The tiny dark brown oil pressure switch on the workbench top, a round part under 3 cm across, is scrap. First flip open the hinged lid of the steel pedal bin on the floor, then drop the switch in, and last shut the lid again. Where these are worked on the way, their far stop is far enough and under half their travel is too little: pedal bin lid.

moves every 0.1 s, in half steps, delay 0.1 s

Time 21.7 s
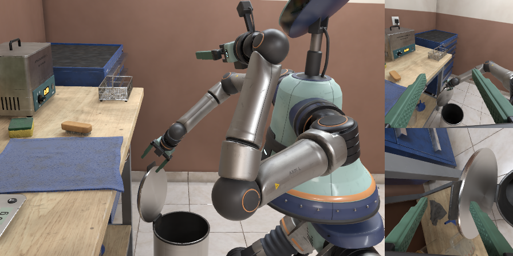C520 R458687635451578539573561470074e540596632 L512541494462520590589479541080e520592408

R508544497
R514532495500500503474
R527512489498500504500
R542496482498498504477
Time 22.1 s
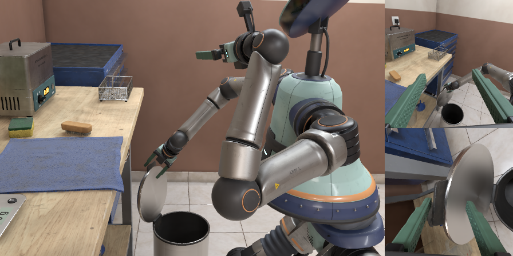C520 R460695634450577539572562470056e539600630 L512541494462520590589479541080e520592408

R552494479499498506500
R557500476499498506493
R571510470498496507500
R584520465498496507500
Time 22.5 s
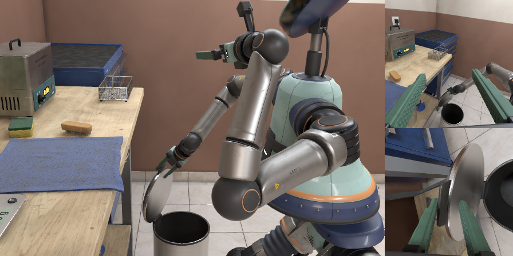C520 R472694629446575537570565471035e546598634 L512541494462520590589479541080e520592408

R589532464498496507500
R585542466496494508505
R585552466497494510500e509526495
R578558467497496510517
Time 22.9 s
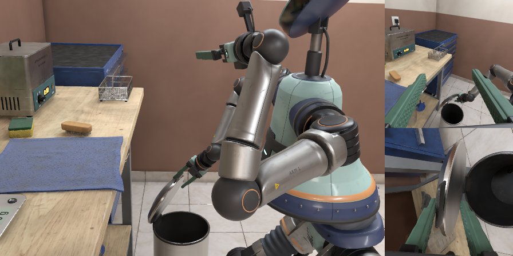C520 R491702622440573533567569472041e554601636 L512541494462520591589479541080e520592408

R569570469496496508500
R562578475496494508523
R556588477499494508500
R548590480499494508515
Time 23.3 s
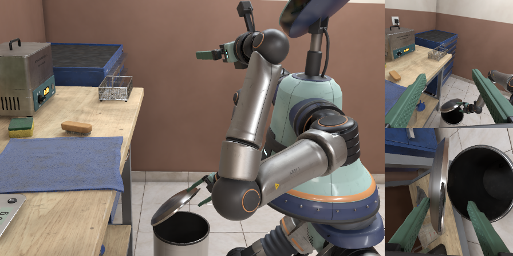C520 R507718615433569529563573474070e554611632 L512541494462520590589479541080e520592408

R541584484498494507500
R535578486498496507500e505568448
R524564489499498506500
R517554492498498504500
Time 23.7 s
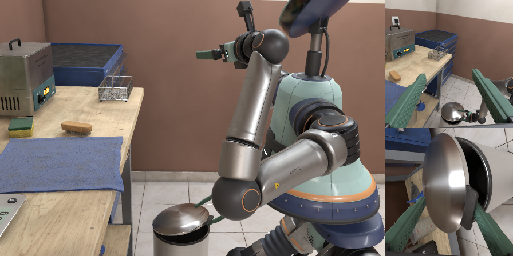C520 R514734612429565526560576475080e555628621 L512541494462520590589479541080e520591408

R513542497498498501500
R509532498500498500500
R504524499
R502518499500500503500
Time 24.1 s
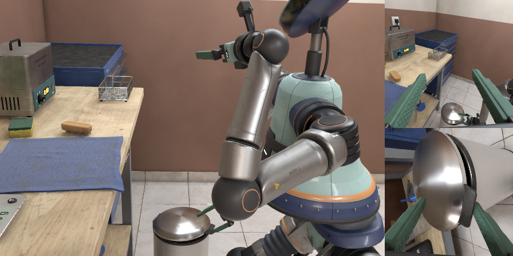C520 R517743610427564524559577476080e557636614 L512541494462520590589479541080e520591408

R500514500
R498510501
R498508501
R498508501
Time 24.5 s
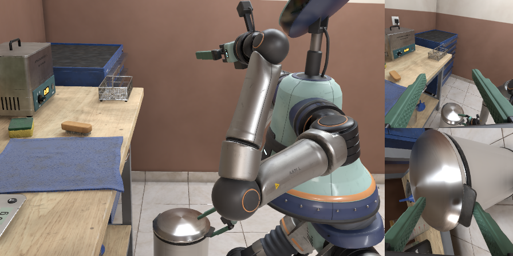C520 R517747610426563524558578476080e558639610 L512541494462520590589479541080e520592408

R500508500
R502506499
R502504499500498500500
hold
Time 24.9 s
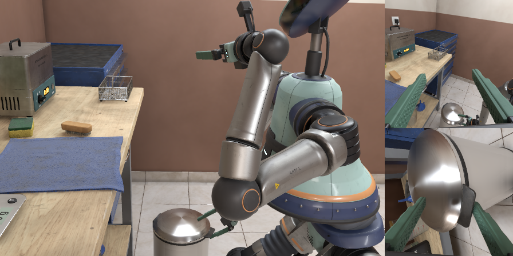C520 R517749610426563524558578476080e559641608 L512541494462520590589479541080e520592408

hold
hold
R516486495
R535468490
R550450486
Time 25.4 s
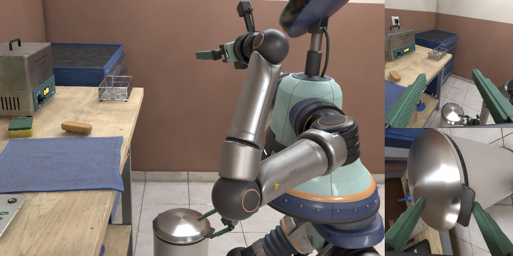C520 R519748610426563523558578476080e559640609 L512541494462520590589479541080e520592408

R556436481e507464545
R553434484e505466539
R545442486
R534456489
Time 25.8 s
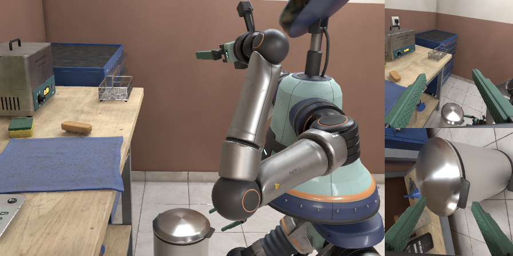C520 R529737607426563523558577476080e561632619 L512541494462520590589479541080e520592408

R524470492
R512484496
R504496499
hold
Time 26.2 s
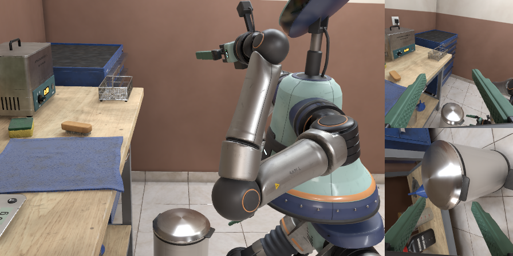C520 R536728604426563523558578476080e563629622 L512541494462520590589479541080e520592408

hold
hold
hold
hold
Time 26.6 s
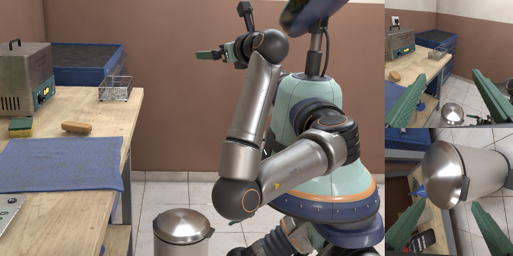C520 R536728604426563523558578476080e563629622 L512541494462520590589479541080e520592408

hold
hold
hold
hold
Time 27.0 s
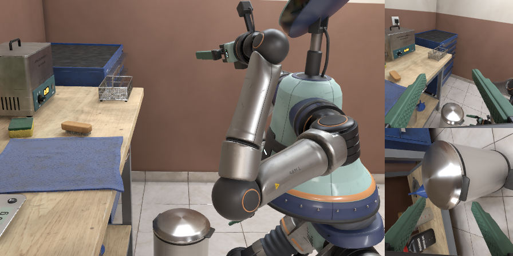C520 R536728604426563523558578476080e563629622 L512541494462520590589479541080e520592408

done
